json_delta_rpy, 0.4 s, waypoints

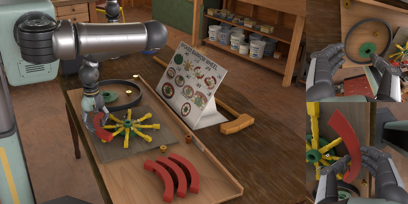R 243 -46 841, 3 -1 -100, -100 3 -3, 23, tips 0 -24 144, 23 15 146, 0 17 146, -23 15 146. L 476 410 957, -7 -23 -97, 6 -97 23, 64, tips 0 42 145, 23 -39 147, 0 -39 147, -23 -39 147. Base. Camera 20 -1168 1587, 34 80 -49, 92 -40 0

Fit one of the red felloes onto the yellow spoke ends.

{"right": {"position": {"x": -3.1, "y": -4.5, "z": -0.3}, "rotation": {"roll": 1.7, "pitch": 3.3, "yaw": 2.9}, "grip": 0.07, "thumb": {"thumb_x": 0.0, "thumb_y": 24.2, "thumb_z": -10.7}, "index": {"index_x": 0.0, "index_y": -15.9, "index_z": -6.1}, "middle": {"middle_x": 0.0, "middle_y": -10.9, "middle_z": -3.4}, "ring": {"ring_x": 0.0, "ring_y": -15.8, "ring_z": -6.0}}, "left": {"position": {"x": -0.1, "y": 0.3, "z": -0.1}, "thumb": {"thumb_x": 0.0, "thumb_y": -0.4, "thumb_z": 0.0}, "index": {"index_x": 0.0, "index_y": 0.0, "index_z": 0.1}, "middle": {"middle_x": 0.0, "middle_y": 0.0, "middle_z": 0.2}, "ring": {"ring_x": 0.0, "ring_y": 0.0, "ring_z": 0.2}}}
